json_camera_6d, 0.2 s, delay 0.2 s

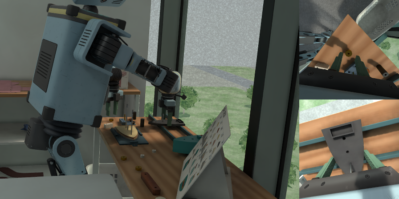R 87 113 2118, -6 97 22, 27 23 -94, 88. L -202 72 2162, -6 97 22, 70 -11 70, 38. Base. Camera 1394, 6 -97 -21
{"right": {"position": [0.087, 0.113, 2.118], "rotation": [0.961, -0.006, 0.277, 0.271, 0.226, -0.936], "gripper": 0.088}, "left": {"position": [-0.202, 0.072, 2.162], "rotation": [-0.711, -0.199, 0.674, 0.700, -0.115, 0.705], "gripper": 0.038}, "base": [0.000, 0.000, 0.000]}

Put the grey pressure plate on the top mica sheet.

{"right": {"position": [0.089, 0.101, 2.115], "rotation": [0.961, -0.005, 0.276, 0.270, 0.226, -0.936], "gripper": 0.074}, "left": {"position": [-0.202, 0.072, 2.162], "rotation": [-0.711, -0.199, 0.674, 0.700, -0.115, 0.705], "gripper": 0.038}, "base": [0.000, 0.000, 0.000]}
